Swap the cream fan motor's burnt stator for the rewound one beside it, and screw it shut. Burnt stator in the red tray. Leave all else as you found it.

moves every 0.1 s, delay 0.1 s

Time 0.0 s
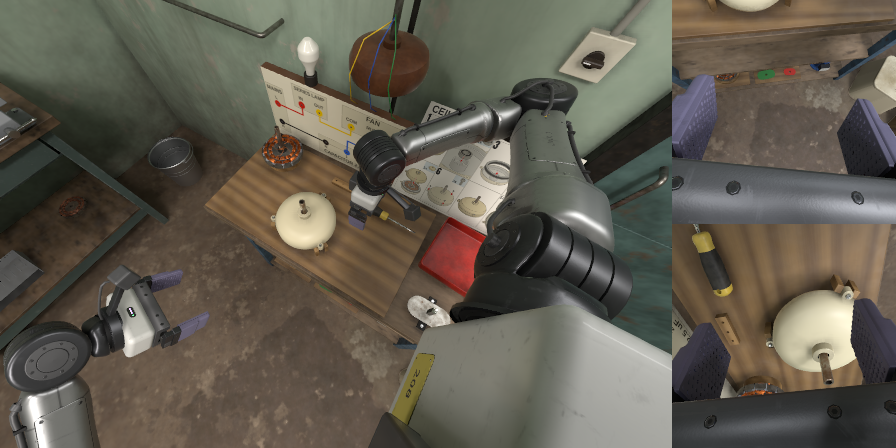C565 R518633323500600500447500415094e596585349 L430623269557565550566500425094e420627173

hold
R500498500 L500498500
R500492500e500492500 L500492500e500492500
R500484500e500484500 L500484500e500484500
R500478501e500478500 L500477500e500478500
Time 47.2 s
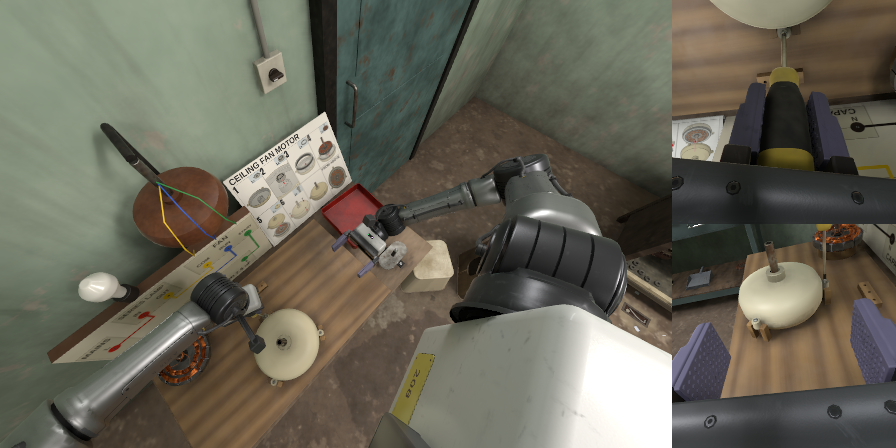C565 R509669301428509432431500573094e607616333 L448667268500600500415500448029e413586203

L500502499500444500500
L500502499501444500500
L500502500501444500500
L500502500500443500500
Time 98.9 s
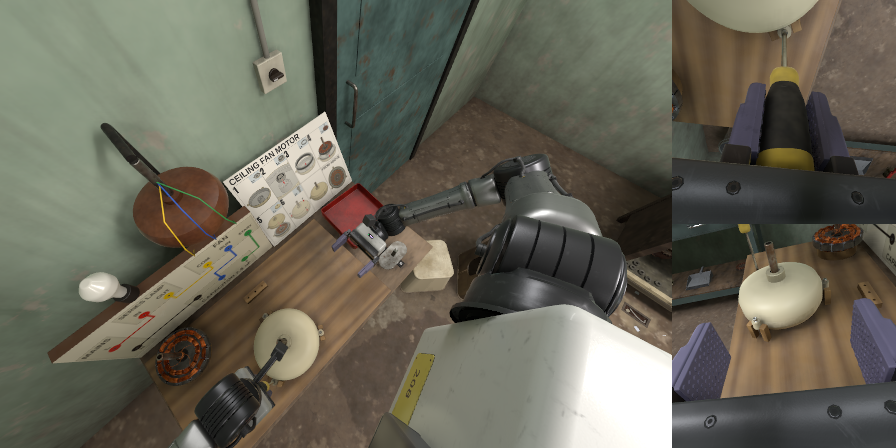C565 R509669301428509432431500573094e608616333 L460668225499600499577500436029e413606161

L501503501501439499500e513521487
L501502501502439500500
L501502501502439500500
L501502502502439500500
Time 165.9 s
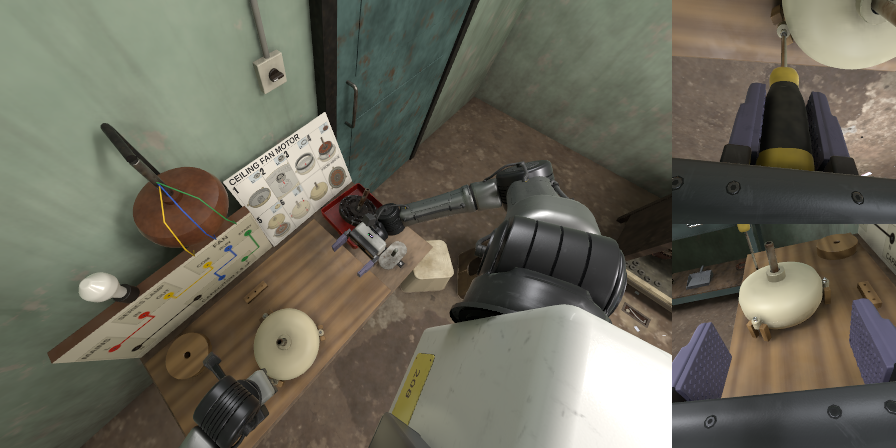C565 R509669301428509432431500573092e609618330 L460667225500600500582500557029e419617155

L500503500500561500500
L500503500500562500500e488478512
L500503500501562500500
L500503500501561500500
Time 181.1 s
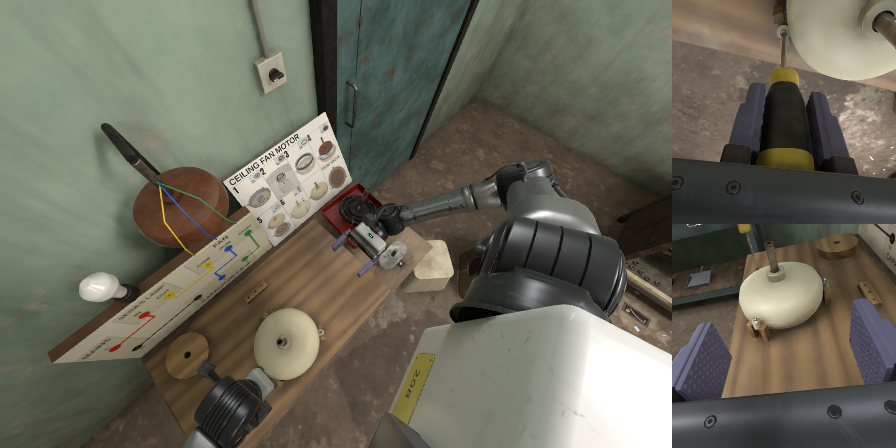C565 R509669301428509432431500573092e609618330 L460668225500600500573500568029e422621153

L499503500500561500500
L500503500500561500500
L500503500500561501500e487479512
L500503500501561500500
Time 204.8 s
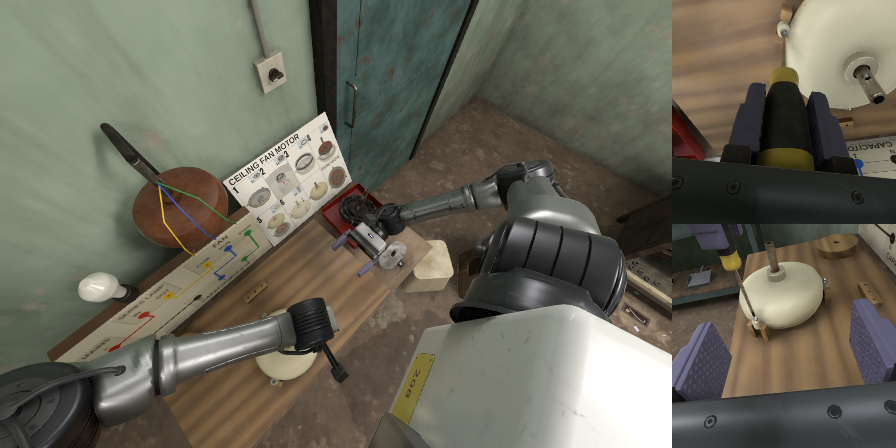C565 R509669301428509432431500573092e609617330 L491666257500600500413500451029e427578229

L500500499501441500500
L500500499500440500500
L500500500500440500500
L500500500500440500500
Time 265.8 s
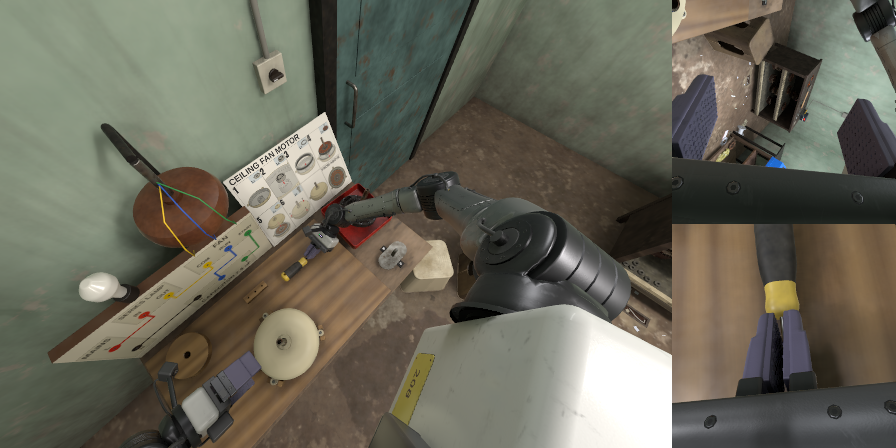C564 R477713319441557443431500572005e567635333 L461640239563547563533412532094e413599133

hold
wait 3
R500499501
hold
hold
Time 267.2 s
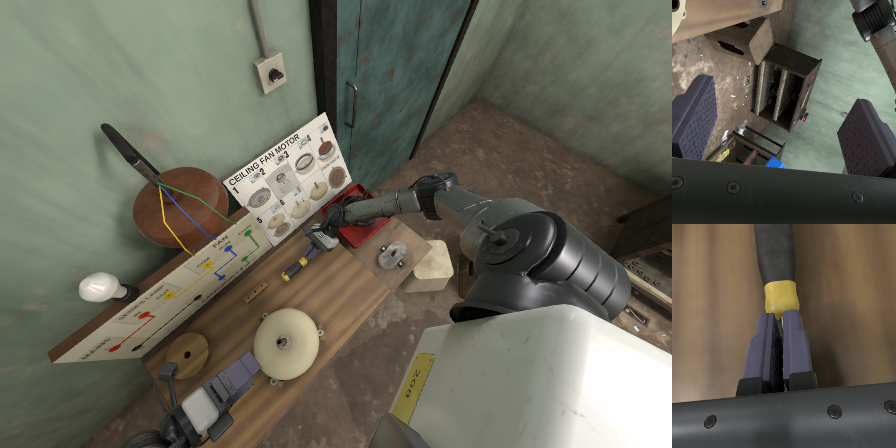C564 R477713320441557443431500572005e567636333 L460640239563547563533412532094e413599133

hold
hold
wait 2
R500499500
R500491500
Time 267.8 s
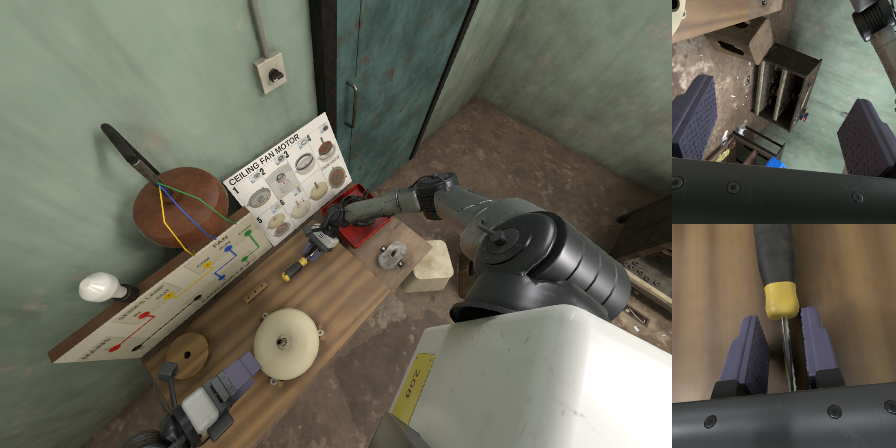C564 R477713320441557443431500572028e567636333 L460640239563547563533412532094e413599133

R502482501500500500509
R505474502
R509469502500499500534
R516463501
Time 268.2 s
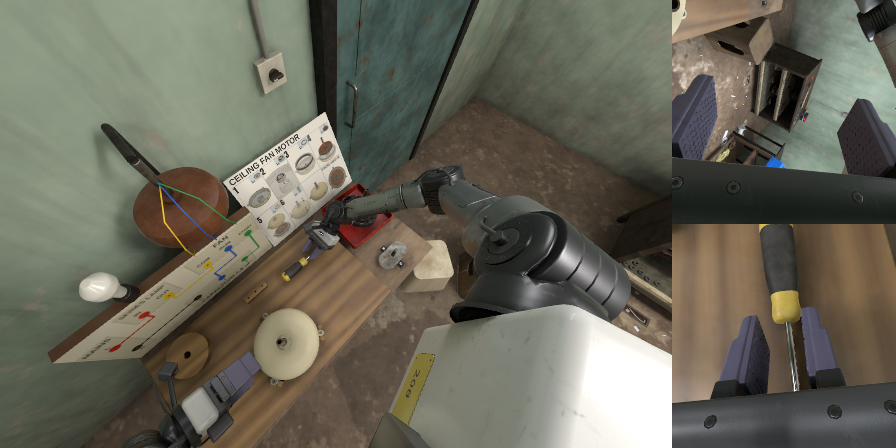C564 R478706320441557443431500572028e571631337 L460640239563547563533412532094e413599133

R521458500500500500540
R524458499500500500540
R523461499499500500540
R517471499499500500539
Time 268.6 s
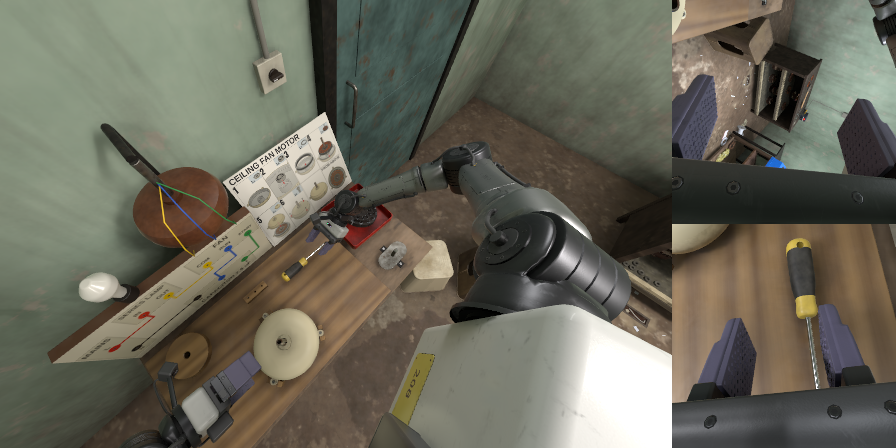C564 R486690320441558443431500572055e582618344 L461640239563547563533411532094e413599133

R511480499
R505490499
hold
hold
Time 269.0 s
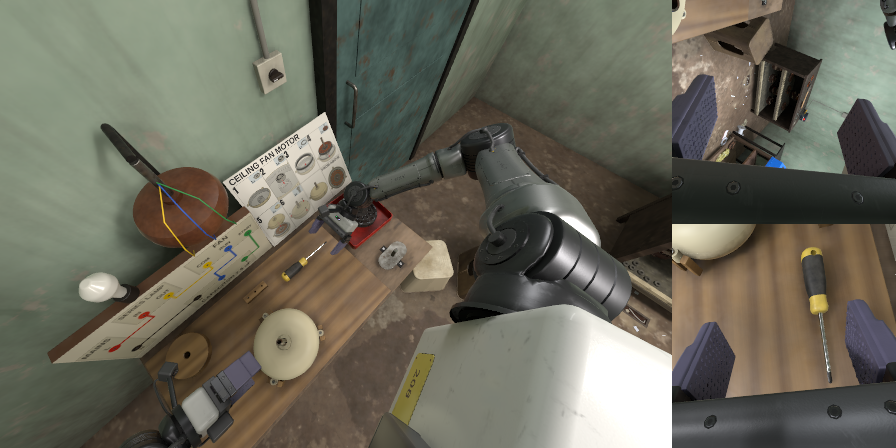C564 R491680320441558443431500572091e588610346 L460640239563547563533412532094e413599133

hold
hold
hold
hold
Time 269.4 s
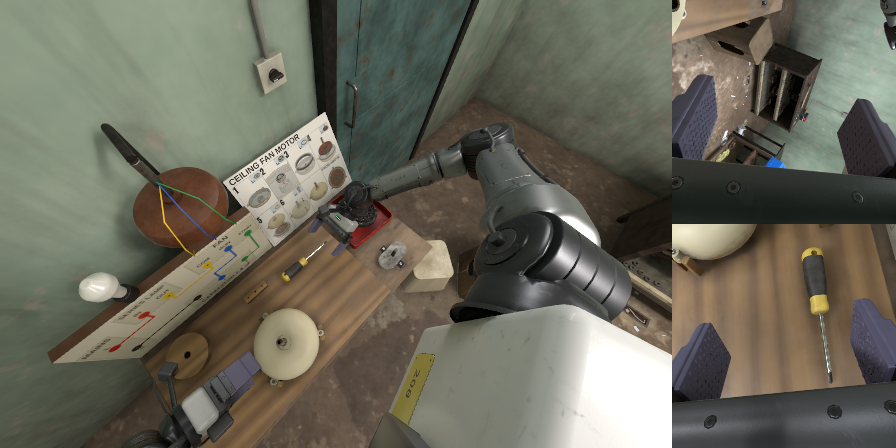C564 R491680320441557443431500572094e588610346 L460640239563547563533412532094e413599133

hold
hold
hold
hold
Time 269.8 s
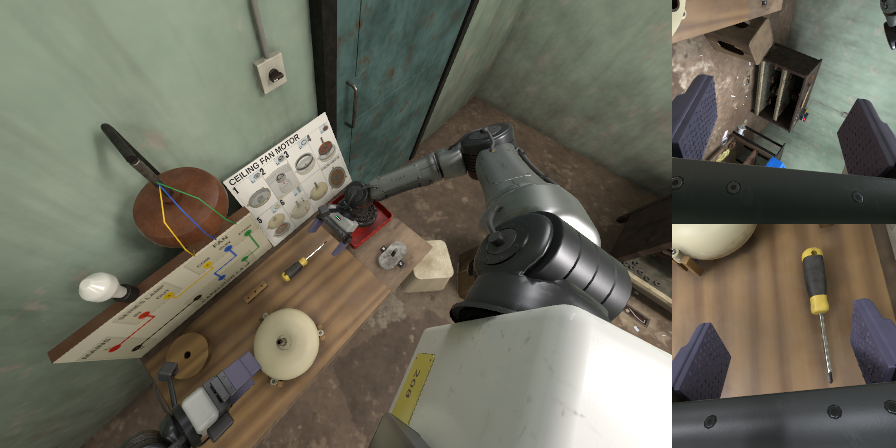C564 R491680320441557443431500572094e588610346 L460640239563547563533412532094e413599133

done
